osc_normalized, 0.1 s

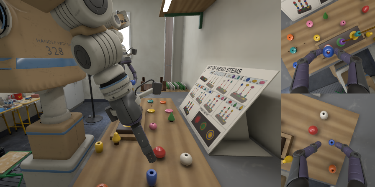R 462 -313 99, 37 11 -92, 27 -96 0, 37, tips 0 -27 146, 0 27 147. L 382 73 195, 36 -16 -92, -42 -91 0, 28, tips 0 23 146, 0 -22 146. Base. Camera 465 -577 300, -6 97 -25, 100 6 -2

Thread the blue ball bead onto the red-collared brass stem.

[0.011, -0.028, -0.031, 0.000, 0.000, 0.000, 0.41, 0.000, 0.000, 0.000, 0.000, 0.000, 0.000, 0.000, 0.000, 0.000, 0.000, 0.000, 0.000, 0.79, 0.000, 0.000, 0.000, 0.000, 0.000, 0.000, 0.000, 0.000, 0.000]
